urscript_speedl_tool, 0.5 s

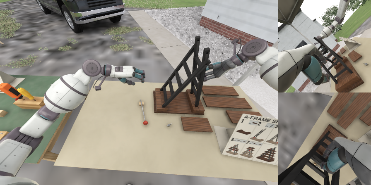R 389 426 512, -93 37 6, 37 92 12, 12, tips 22 42 153, 29 76 155, 6 73 154. L -11 428 446, 54 80 27, -84 54 6, 44, tips 21 -26 153, 30 -90 154, 6 -90 154. Base. Head 4 50. Camera 1472, 0 77 64, 100 0 0

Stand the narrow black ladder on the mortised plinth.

speedl(in_tool([-0.003, 0.018, 0.005, -0.01, 0.00, 0.00]), a=5) # right
rq_move(255) # right
set_thumb([0.000, 0.000, 0.000]) # right
set_index([0.000, 0.000, 0.000]) # right
set_middle([0.000, 0.000, 0.000]) # right
speedl(in_tool([0.000, 0.000, 0.000, 0.00, 0.00, 0.00]), a=5) # left
rq_move(161) # left
set_thumb([0.000, 0.000, 0.000]) # left
set_index([0.000, 0.000, 0.000]) # left
set_middle([0.000, 0.000, 0.000]) # left
set_base([0.000, 0.000, 0.000])
set_head([0.00, 0.00])
